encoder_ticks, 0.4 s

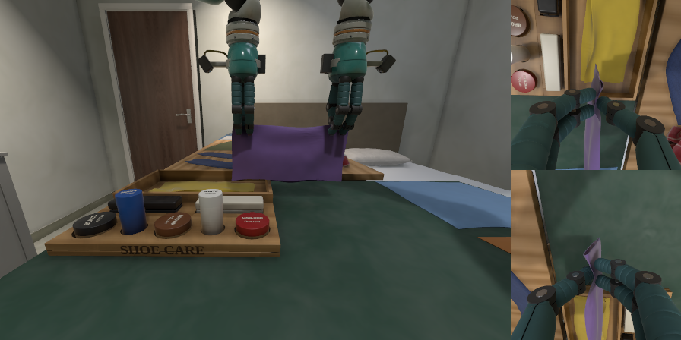R joints 112 57 -70 82 92 -93 -130, 602 -169 965, 11 0 -99, -99 -1 -11, 0, tips 0 -10 146, 12 6 145, -12 6 146. L joints 122 35 -79 65 -83 90 57, 609 23 966, 10 0 -100, 100 1 10, 0, tips 0 9 145, 12 -8 146, -12 -8 146. Torso joints 407. Base. Head 0 15. Camera 192 0 984, 97 0 -26, 0 -100 0
3318,2693,1252,2975,3094,991,565,0,0,-10,146,12,6,145,-12,6,146,3435,2451,1144,2787,1101,3068,2692,0,0,9,145,12,-8,146,-12,-8,146,407,0,0,2048,2048,2219

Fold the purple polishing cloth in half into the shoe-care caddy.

3317,2694,1252,2974,3094,992,563,0,0,-10,145,12,7,146,-12,6,146,3435,2448,1143,2783,1101,3069,2691,0,0,9,145,12,-7,146,-12,-6,146,407,1,36,2050,2048,2219
